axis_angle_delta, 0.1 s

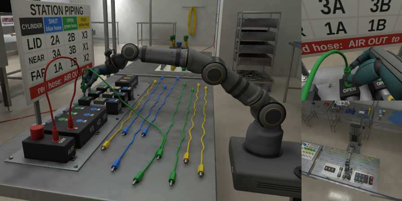R 741 120 95, 37 61 -70, 85 -52 -1, 3, tips 13 29 104, 13 51 106, 5 38 53. Base. Camera 302 1010 357, 19 -93 -31, -98 -20 0

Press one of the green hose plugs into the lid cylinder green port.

position: 0.0 0.0 -0.3; gripper: 0.0; thumb: 0.1 1.1 -0.4; index: 0.2 -1.0 -0.3; middle: 0.0 0.0 -0.1
base: 0.0 0.0 0.0
